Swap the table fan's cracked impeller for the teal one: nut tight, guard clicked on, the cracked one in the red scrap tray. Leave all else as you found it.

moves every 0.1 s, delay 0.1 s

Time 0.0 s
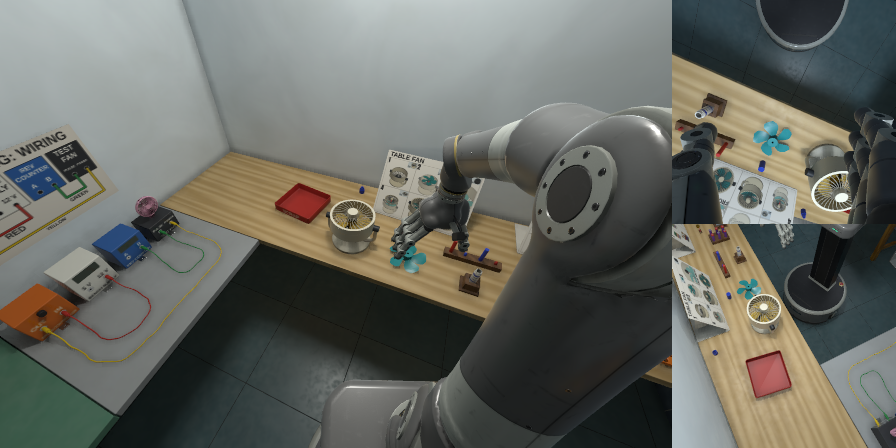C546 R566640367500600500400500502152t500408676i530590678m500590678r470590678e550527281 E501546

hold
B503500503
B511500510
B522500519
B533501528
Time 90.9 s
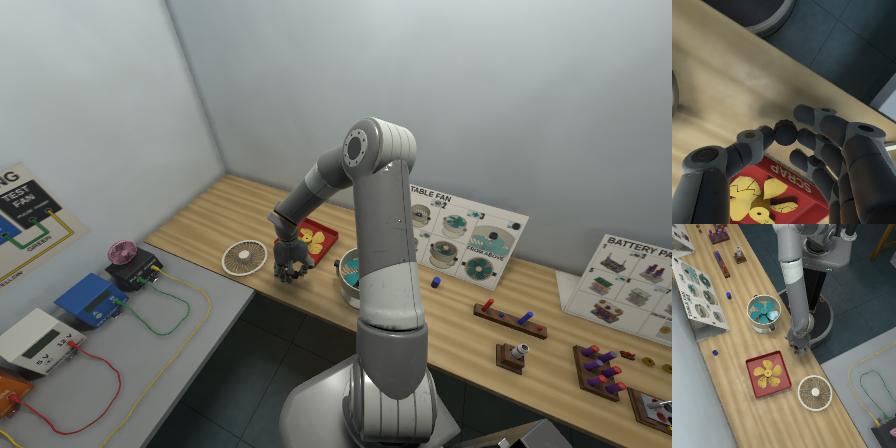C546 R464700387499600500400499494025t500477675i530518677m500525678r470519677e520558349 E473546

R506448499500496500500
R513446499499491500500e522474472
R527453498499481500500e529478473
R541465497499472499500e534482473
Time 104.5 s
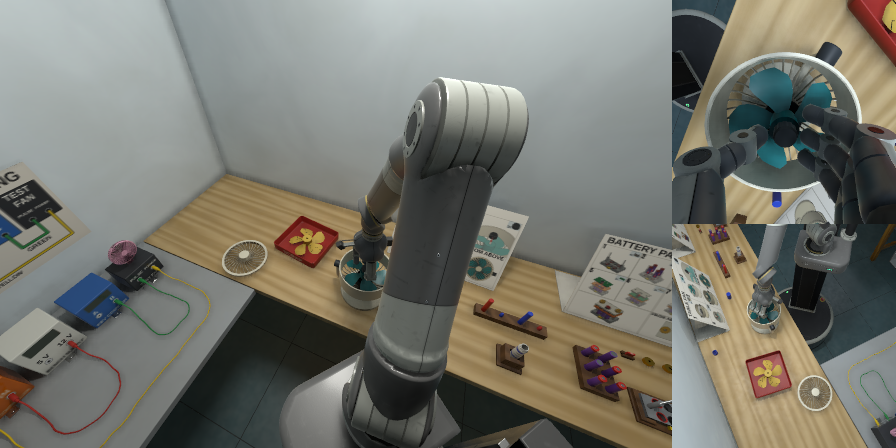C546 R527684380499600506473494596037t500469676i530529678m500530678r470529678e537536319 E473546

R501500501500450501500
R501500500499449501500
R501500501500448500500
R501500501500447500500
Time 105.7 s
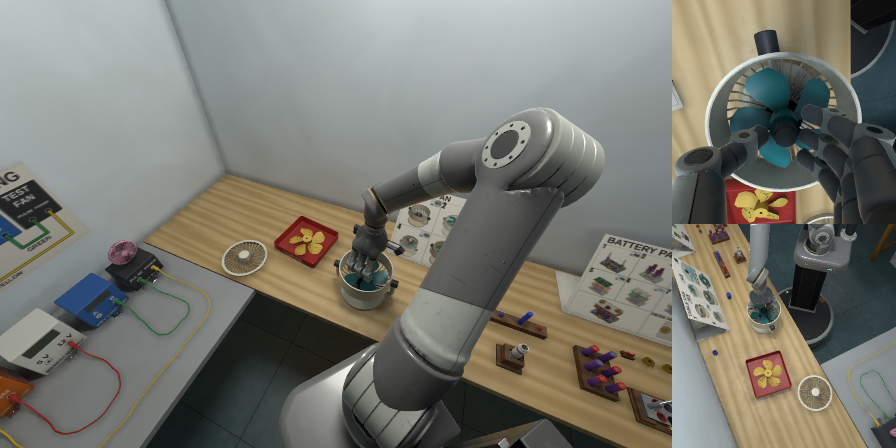C546 R527684381497600495454494412029t500474676i530526678m500527678r470526678e563546322 E473546

R499500500500487500500t500504500i500495500m500499500r500495500
Rt500499500i500495500r500495500
Rt500503499i500499499m500497499r500500499
Rt500506498i500499499m500495498r500500499
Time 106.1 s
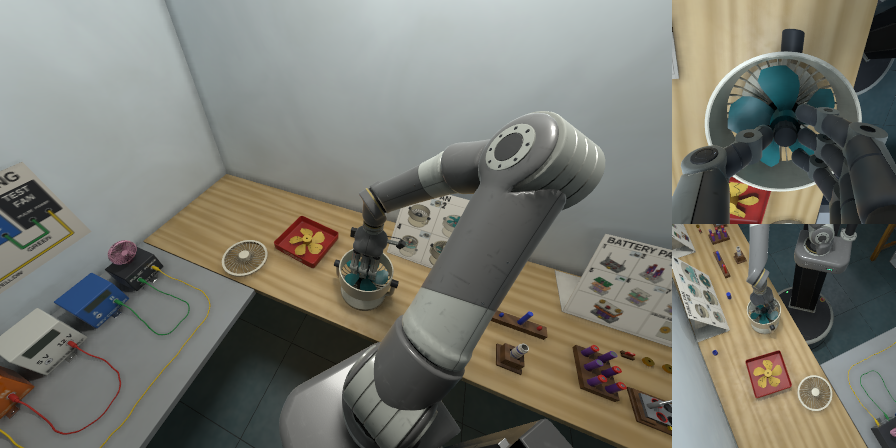C546 R527684381498600495464494407028t500475676i530521678m500526679r470521678e564547323 E473546

R500500499500511500500t500510497i500498499m500493498r500498499
R500500499500528500500t500510497
R500500499500542500500i500497499m500492498
R500500498500550500500t500509497r500498499
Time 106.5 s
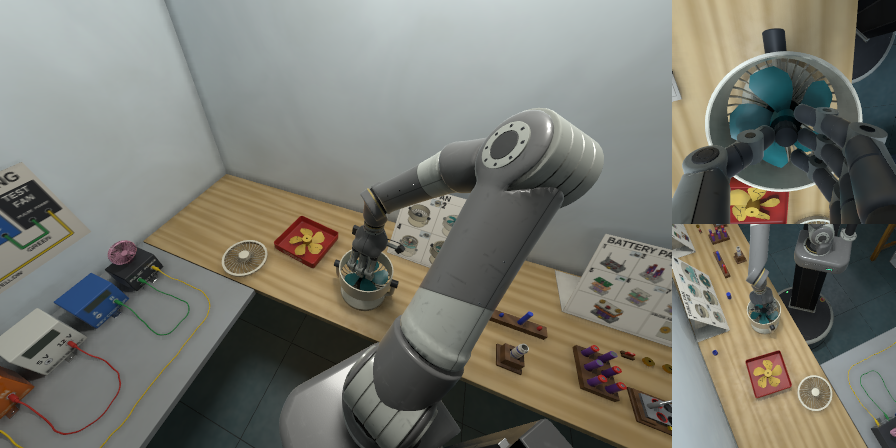C546 R527685381496600496432495427025t500477675i530519677m500526678r470519677e561545322 E473546

R500500498500554500500t500509497r500498500
R500500498500555500500
R499500498500555500500e483491496
R499500498500554500500i500499500m500491498
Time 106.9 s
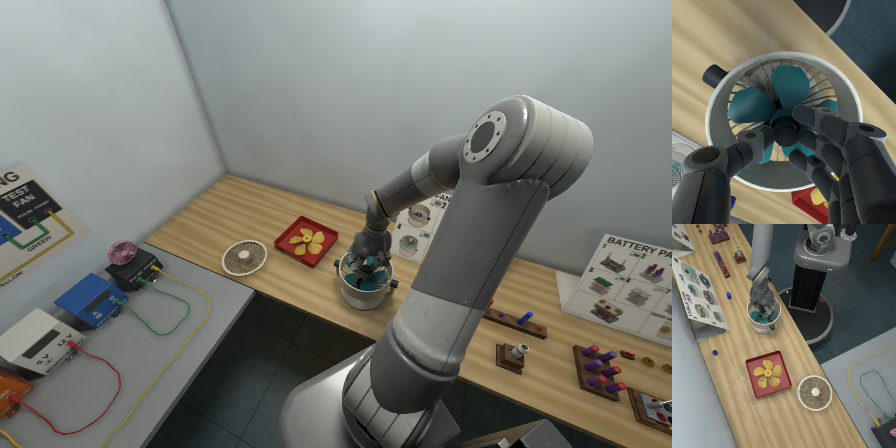C546 R528685381495600500400495501025t500477675i530518676m500526678r470518677e553540320 E473546

R499500499500552500500
R498500499500552500500t500509497
R498500499500552500500
R498500500500551500500
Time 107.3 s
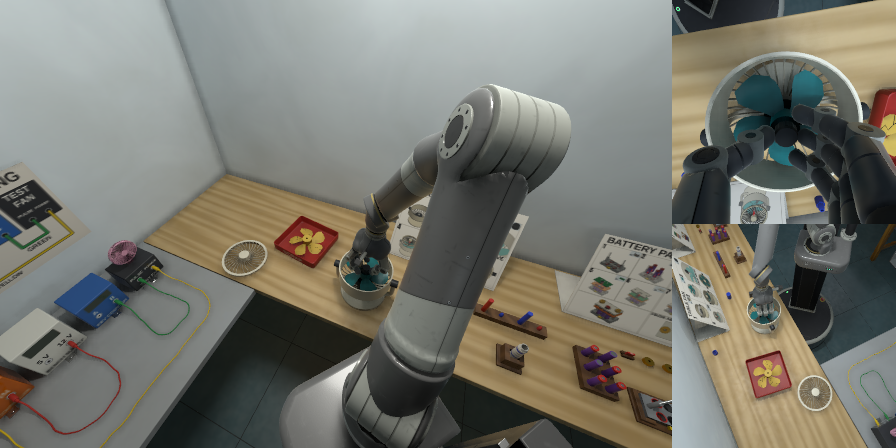C546 R528685380496600504432495573025t500478675i530517676m500526678r470517677e543537319 E473546

R498500500500551500500
R498500500500550500500
R498500501500550500500
R498500501500550500500
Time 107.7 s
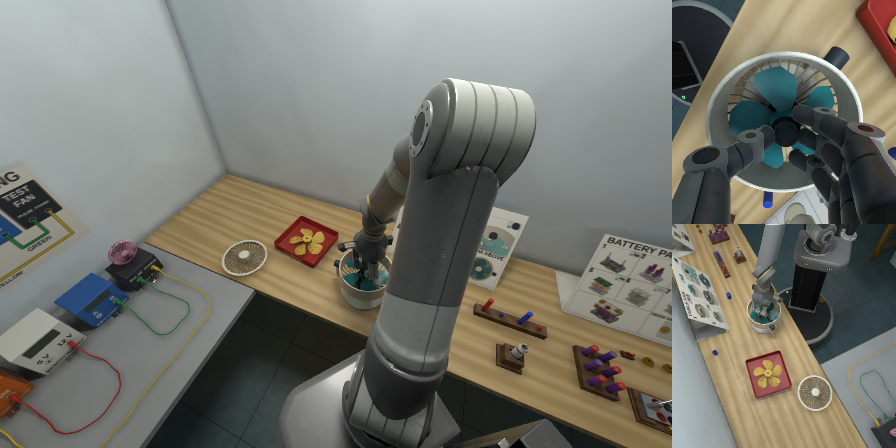C546 R527685380500600505503495600025t500478675i530517676m500526678r470517677e534535319 E473546

R498500501500550500500e484499502
R499500502500550499500
R499500502500551499500
R499500502500552500500
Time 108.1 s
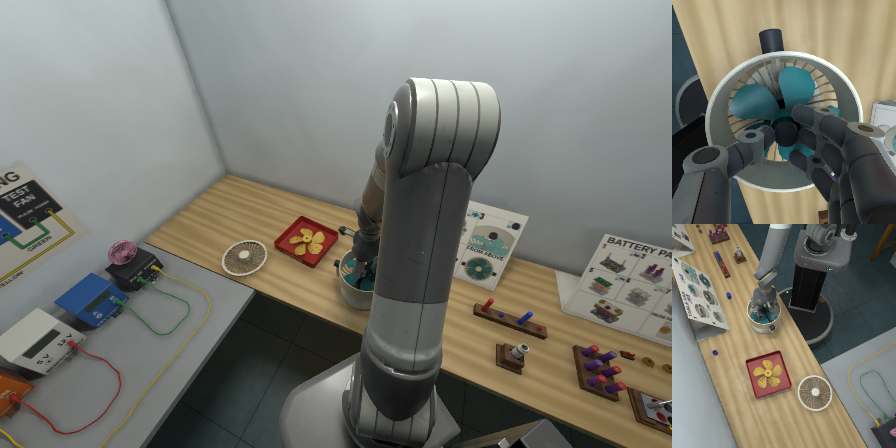C546 R527685380504600504572495569025t500478675i530517676m500526679r470517677e526535320 E473546

R500500502500553500500
R500500502500554500500
R501500502500556499500e487503504
R501500502500557499500
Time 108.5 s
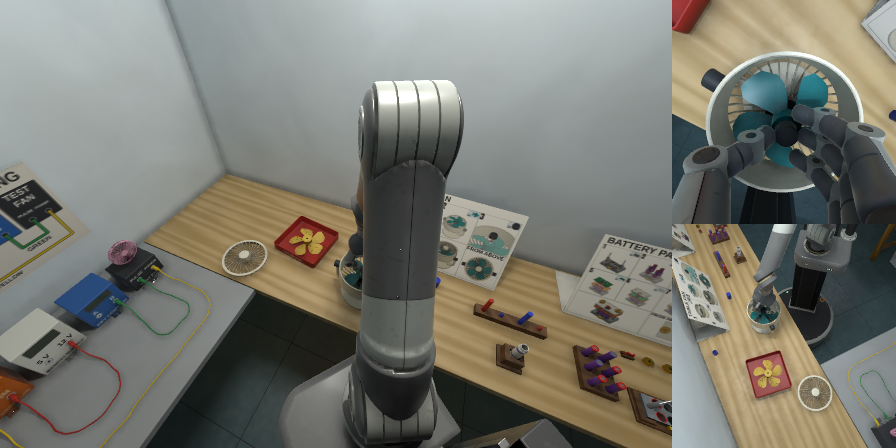C546 R527685381505600500600495493025t500478675i530517676m500526679r470517677e520536322 E473546

R502500501500557500500
R502500501500557500500
R502500500500552500500m500490497
R502500500500544500500t500508498m500492498
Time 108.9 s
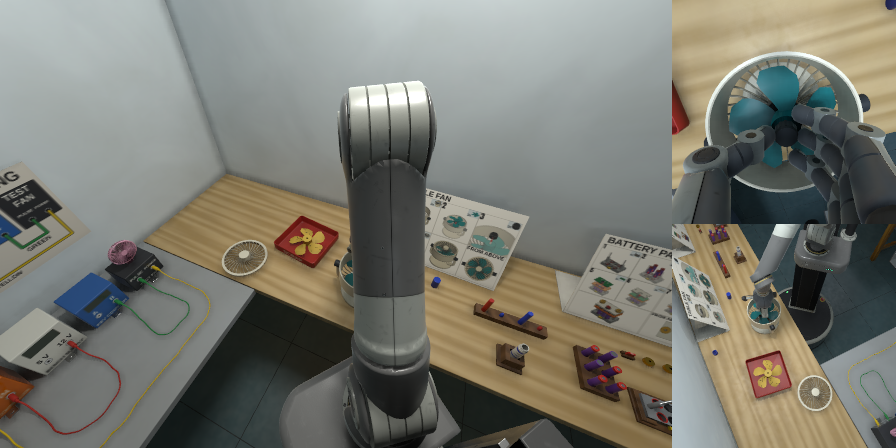C546 R527684381503600496561495421025t500478675i530517676m500526679r470517677e514538324 E473546

R501500499500528500500t500503499m500497499
Rt500499500m500501500
R500500499500488500500t500498500i500502500m500502500r500502500
R500500499500469500500t500497500i500504500m500503500r500504500
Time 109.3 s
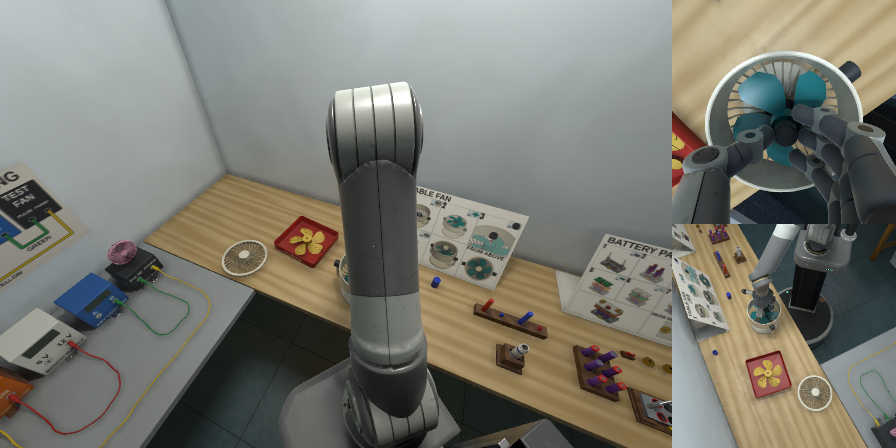C546 R527684381502600496546495411028t500476676i530518676m500527679r470518677e513538324 E473546

R500500499500455500500t500496500i500505500m500504500r500505500e512497498
R499500499500446500500t500493500i500508501m500504500r500509501
R499500499500443500500i500508501m500501499r500508501
R499499499500442500500i500506501
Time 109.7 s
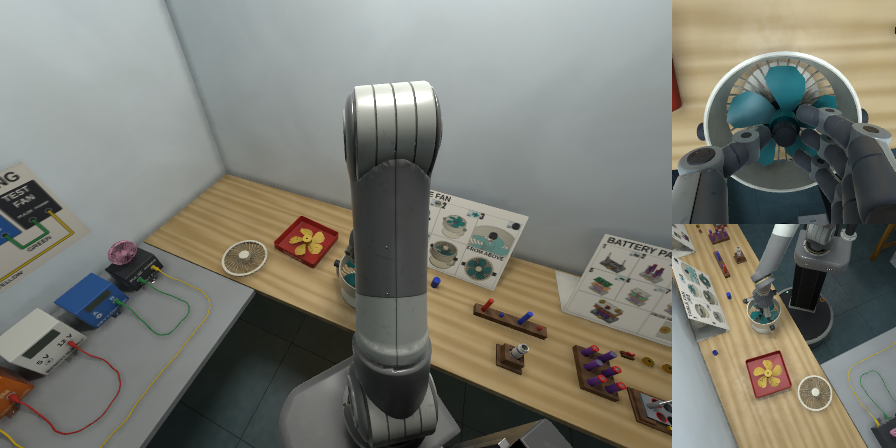C546 R527685381505600498595495469038t500470676i530525677m500531678r470526677e518537323 E473546

R500499498500443500500i500504501m500499500
R501500498500445500500m500499500
R501500499500446500500r500501500e518498496
R501500499500447500500
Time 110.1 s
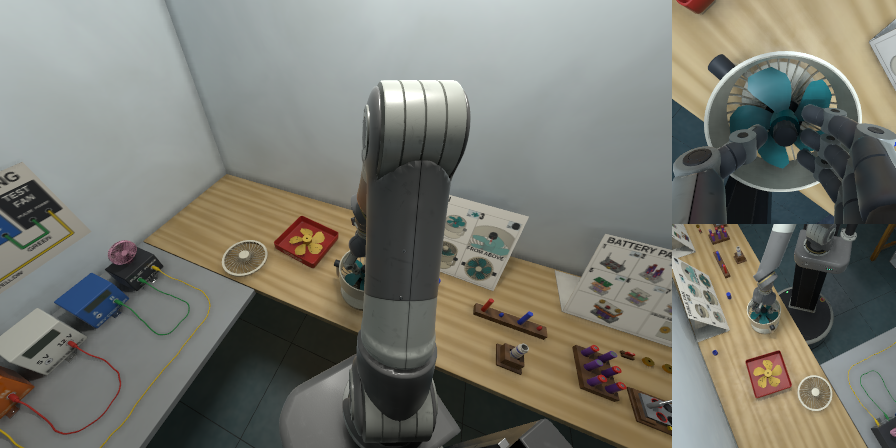C546 R527685380505600503585494552038t500468676i530529678m500530678r470528678e525535321 E473546

R501500500500448500500
R501500500500450500500
R501500499500450501500
R501500499500450501500
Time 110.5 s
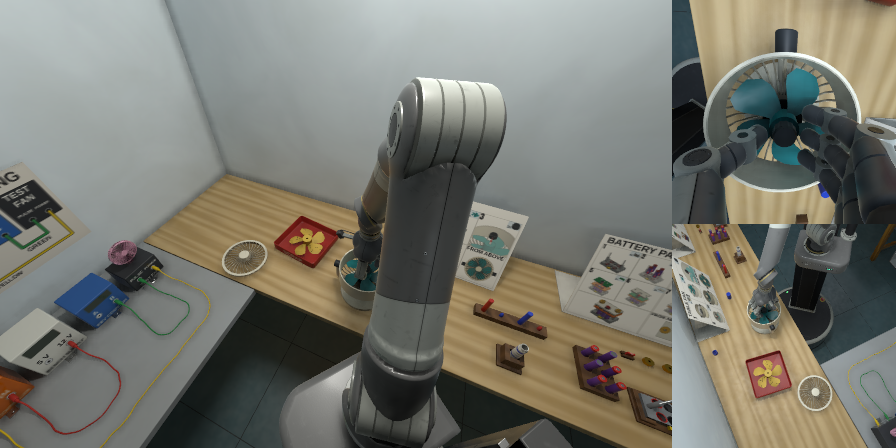C546 R527685380501600506523494597038t500468676i530529678m500530678r470529678e532535319 E473546

R501500500500450500500
R501500501500450500500
R501500501499450500500e524505500
R502500500499450500500
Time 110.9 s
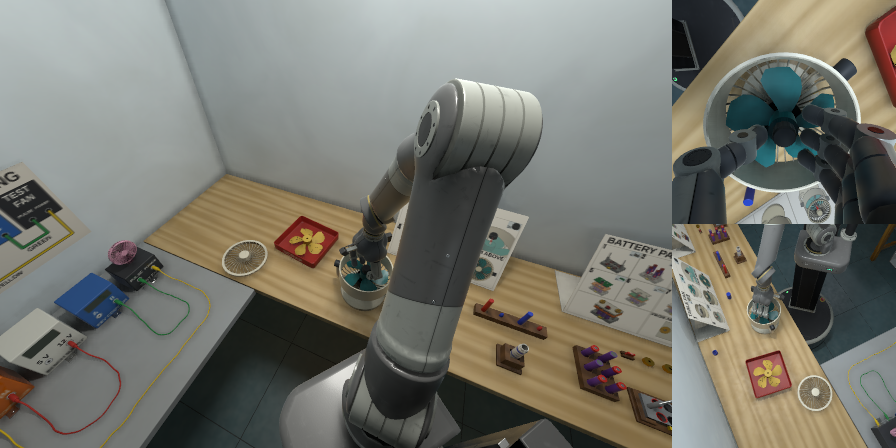C546 R527684380497600505448495585038t500468676i530529678m500530678r470529678e541536319 E473546

R502500500500449500500
R500500501500448500500
R500500502500448500500
R500500502500447501500
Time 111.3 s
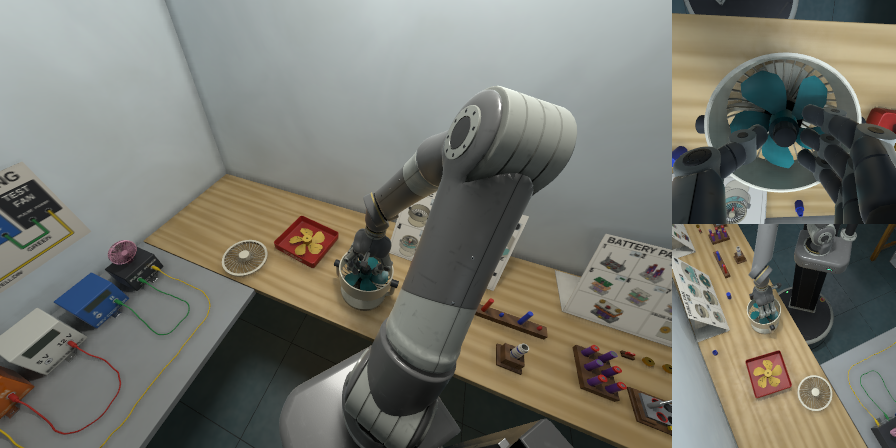C546 R528684381495600501403495523038t500468676i530529678m500530678r470529678e550539320 E473546

R500500501500446500500
R500500501500446500500e522511505
R499500501500446500500
R500501501500446500500t500504500i500496500m500496500r500497500
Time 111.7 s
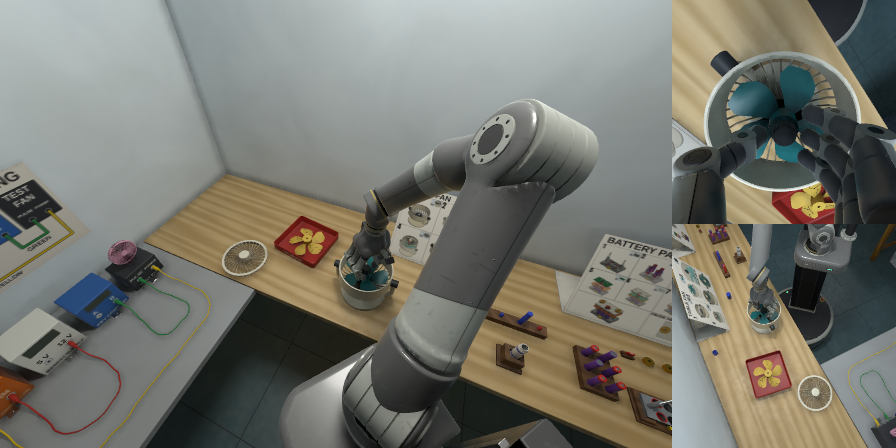C546 R527685381495600497418494443038t500468676i530529678m500530678r470529678e559544321 E473546

R500501501500451500500t500510500i500495500m500490500r500490500
R498500500500460500500t500505500i500495500m500495500r500495500
R499500500500477500500t500505500i500495500m500500499r500496500
Rt500501500i500495500m500501499r500497500
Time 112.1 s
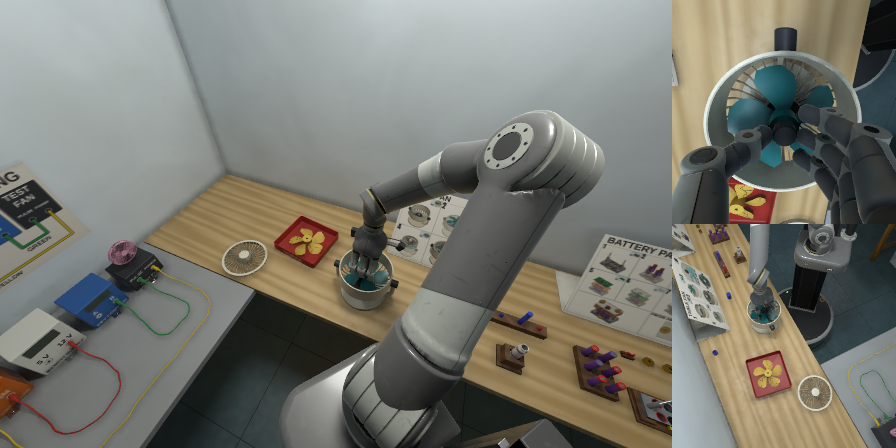C546 R527685381498600495463494407028t500474676i530524678m500525678r470523678e564547323 E473546

Rt500502500i500500499m500497500r500499500
Rt500505498i500499499m500495499r500499499
R500499500500503500500t500509497i500498499m500493499r500497499
R500500500500517500500t500510496i500497499m500493498
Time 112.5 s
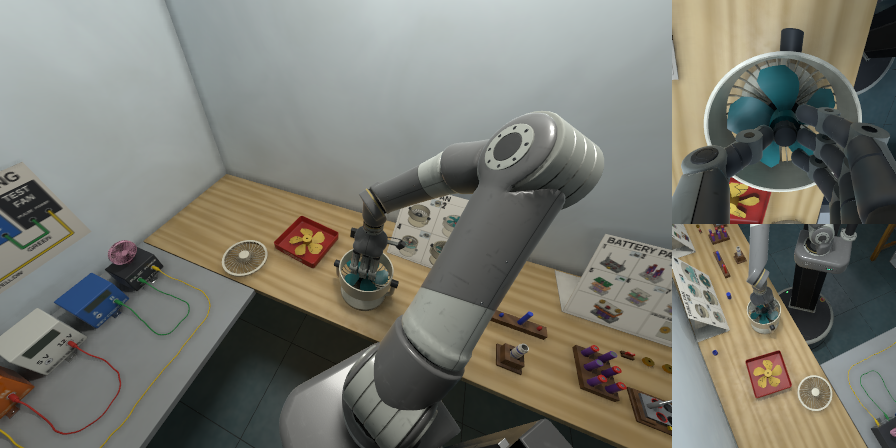C546 R527685381498600495463494407026t500476676i530522677m500525678r470521677e564547323 E473546

R500500499500534500500i500497499m500492498r500497499
R500499498500546500500m500491498e489492495
R500499498500552500500
R500500498500554500500r500499500
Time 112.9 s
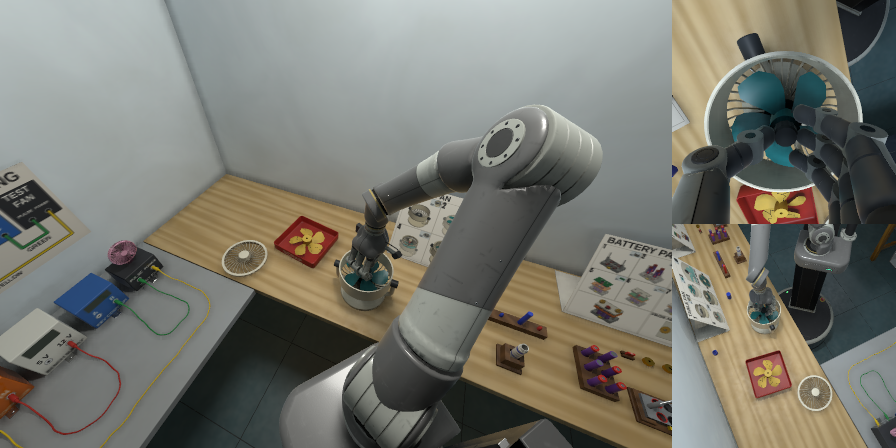C546 R527685381495600497414494449024t500477675i530519676m500525678r470518676e559543321 E473546

R500499498500555500500t500509497
R499499498500554500500
R499500498500553500500i500499500
R499499499500553500500
